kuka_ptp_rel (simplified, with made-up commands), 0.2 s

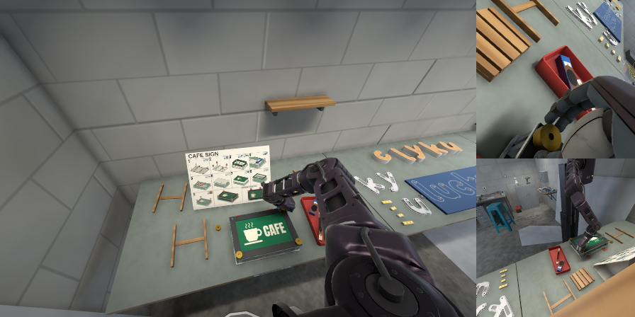R joints 66 49 -124 70 59 -65 150, 406 -436 893, 0 0 -100, -22 -98 0, 27, tips 11 20 104, 20 60 106, 6 59 105, -8 33 53, -18 33 47. Torso joints 877. Base. Head -28 42. Camera 125 -42 1605, 66 -34 -67, -47 -89 0

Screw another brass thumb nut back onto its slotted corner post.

PTP_REL {A1 -2.08, A2 6.10, A3 1.46, A4 8.50, A5 -19.21, A6 5.93, A7 -7.26}
GRIP(27.2)
SET_thumb({thumb_x 0.9, thumb_y 0.3, thumb_z 0.1})
SET_ring({ring_x 0.0, ring_y -0.1, ring_z 1.0})
SET_little({little_x -0.1, little_y 0.0, little_z 1.0})
